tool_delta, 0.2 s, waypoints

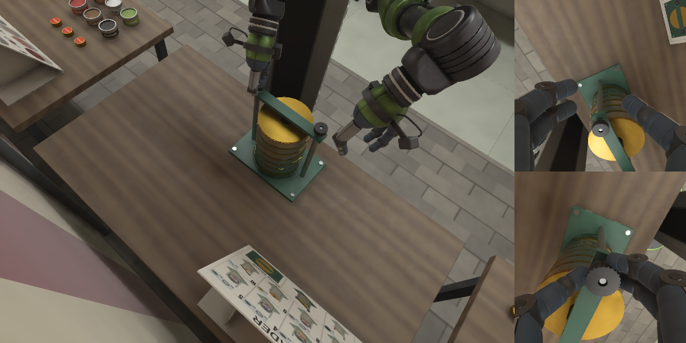R 33 601 550, 0 100 1, 25 0 97, 18, tips 0 -18 144, 12 14 145, -12 20 147. L 224 517 331, -1 100 0, -94 -1 -33, 43, tips 0 30 145, 12 -30 146, -12 -30 147. Base. Camera 851, 5 89 46, 100 -6 0

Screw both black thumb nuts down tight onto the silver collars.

R499500499500500541486t500526487i500485493m500474489 L500500500500500500501t500500500m500500500 B500501500
